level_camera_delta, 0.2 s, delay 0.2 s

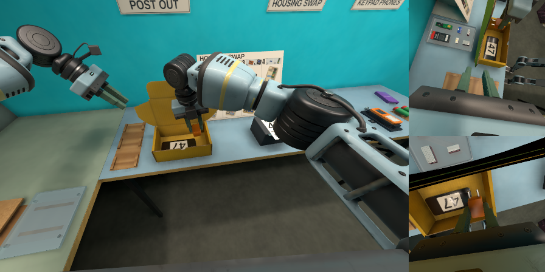R -32 352 373, 14 99 2, 98 -14 16, 29. L -282 265 406, 58 81 9, 16 0 -99, 26. Base. Head -3 47. Camera 1261, 0 73 68, 100 0 0

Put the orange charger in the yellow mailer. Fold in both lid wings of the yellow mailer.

R506552507500500500471 L500500500 B500500500
